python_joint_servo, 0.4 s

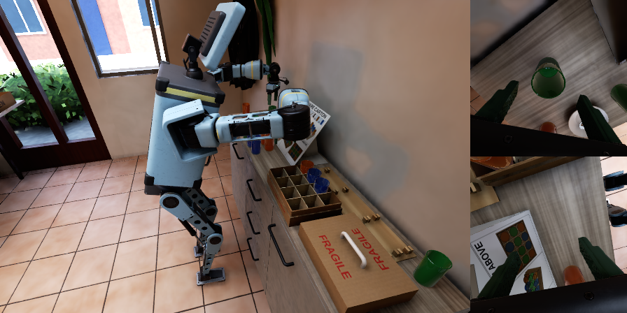R joints 120 29 -100 104 98 -83 -11, 458 -106 141, 0 0 -100, -99 10 0, 82. L joints 112 47 -91 65 -88 92 -29, 591 407 142, 0 -1 -100, -74 -67 0, 82. Torso joints 467. Base. Camera 24 -977 689, 17 81 -56, 97 -23 -3
right.servo_j([2.095, 0.514, -1.747, 1.816, 1.716, -1.454, -0.189])
right.gripper.move(0.082)
left.servo_j([1.954, 0.821, -1.592, 1.137, -1.539, 1.604, -0.515])
left.gripper.move(0.082)
torso.move(0.467)
base.move(0.000, 0.000, 0.000)

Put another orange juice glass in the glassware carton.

right.servo_j([2.083, 0.233, -1.720, 1.663, 1.745, -1.446, 0.250])
left.servo_j([1.952, 0.821, -1.593, 1.137, -1.539, 1.603, -0.514])
